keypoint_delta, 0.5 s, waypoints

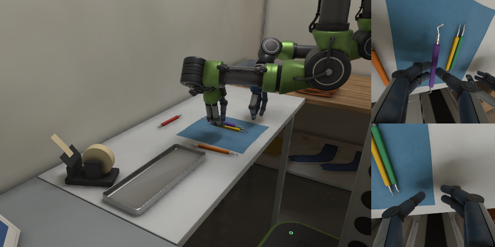R 268 427 1094, 1 100 0, 55 0 84, 30, tips 0 -24 146, 12 23 146, -12 23 146. L 123 406 980, 28 94 20, 48 -32 82, 7, tips 0 13 145, 12 -11 147, -12 -12 146. Base. Camera 470, 0 39 92, 100 -1 0

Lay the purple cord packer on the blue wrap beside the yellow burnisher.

R501500500501500504496500497t500500500i500500500m500499500 L506515538502500495508496508t500492497i500508497m500505498 B500500500
